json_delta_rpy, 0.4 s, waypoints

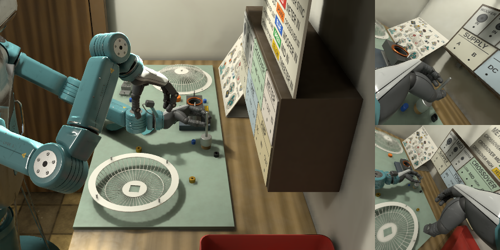R 541 -278 1095, 0 -1 -100, 96 26 0, 67, tips 15 6 124, 24 88 125, 6 88 125. L 742 -91 912, 71 -70 -7, -70 -71 0, 19, tips 15 -31 124, 24 -64 125, 6 -65 125. Base. Camera 367 -1223 1671, 23 81 -54, 96 -26 1

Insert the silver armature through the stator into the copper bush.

{"right": {"position": {"x": 0.1, "y": 0.0, "z": -0.2}, "grip": 0.69, "thumb": {"thumb_x": 0.0, "thumb_y": 0.2, "thumb_z": 0.0}, "index": {"index_x": 0.0, "index_y": 0.6, "index_z": 0.0}, "middle": {"middle_x": 0.4, "middle_y": 0.0, "middle_z": 0.0}}, "left": {"position": {"x": 0.0, "y": 0.0, "z": 0.2}, "grip": 0.06, "thumb": {"thumb_x": 0.1, "thumb_y": -6.9, "thumb_z": 0.0}, "index": {"index_x": 0.0, "index_y": 7.5, "index_z": 0.0}, "middle": {"middle_x": 0.0, "middle_y": 6.3, "middle_z": 0.0}}, "base": {"forward": 0.1, "left": 0.1, "turn_left": 0.0}}
